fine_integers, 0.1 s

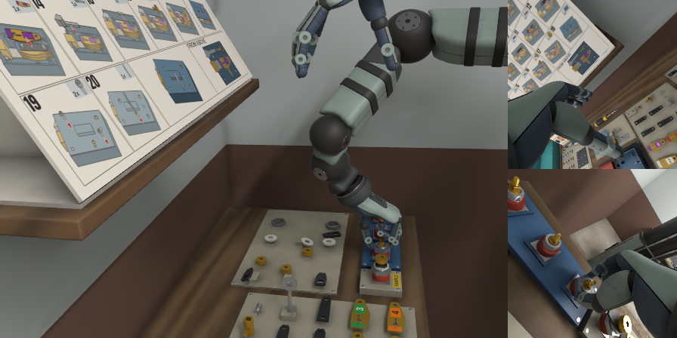R 393 -272 841, 0 -1 -100, -100 3 0, 14, tips 13 21 104, 14 58 105, 6 37 52, -9 37 47. L 487 20 1233, 0 0 -100, -100 0 0, 81, tips 13 10 103, 18 -89 104, 3 -89 105, -11 -90 102. Base. Camera 536 586 1320, 10 -93 -34, -99 -9 -6
39332,-27222,84060,21815,-22497,60,1419,1327,2084,10406,1396,5786,10515,564,3739,5243,-881,3654,4703,48701,2039,123316,-22205,22218,41,8060,1261,1029,10332,1775,-8900,10427,335,-8949,10526,-1056,-9013,10209,0,0,0

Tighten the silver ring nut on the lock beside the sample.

39331,-27238,84017,18631,-25251,-4,0,1384,2479,10308,1341,5382,10414,562,3741,5234,-880,3662,4706,48706,2065,123315,-22214,22222,56,8060,1259,1028,10332,1776,-8900,10427,335,-8949,10526,-1057,-9013,10209,19,-13,3
